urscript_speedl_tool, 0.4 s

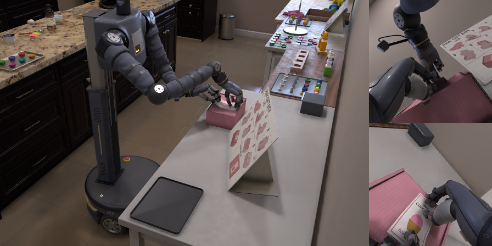R 267 870 1631, 3 100 0, 99 -3 -12, 11, tips 15 33 124, 24 60 125, 6 60 125, -10 40 66, -21 39 60. L 190 865 1662, 79 46 -41, -41 89 21, 0, tips 15 -39 124, 23 -53 125, 6 -52 124, -10 -42 59, -22 -41 54. Base. Camera 964, 1 52 86, 100 -3 0

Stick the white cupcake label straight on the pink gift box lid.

speedl(in_tool([0.000, 0.000, 0.000, 0.00, 0.00, 0.00]), a=5) # right
rq_move(222) # right
set_thumb([-0.001, -0.001, 0.002]) # right
set_index([0.000, 0.000, 0.000]) # right
set_middle([0.000, 0.000, 0.000]) # right
set_ring([0.000, 0.000, 0.000]) # right
set_little([0.000, 0.000, 0.000]) # right
speedl(in_tool([-0.002, -0.008, -0.004, 0.00, 0.00, 0.00]), a=5) # left
rq_move(222) # left
set_thumb([0.000, 0.017, 0.001]) # left
set_index([0.000, -0.015, 0.000]) # left
set_middle([0.000, -0.018, 0.001]) # left
set_ring([0.000, -0.002, 0.002]) # left
set_little([-0.001, 0.000, 0.003]) # left
set_base([0.000, 0.000, 0.000])
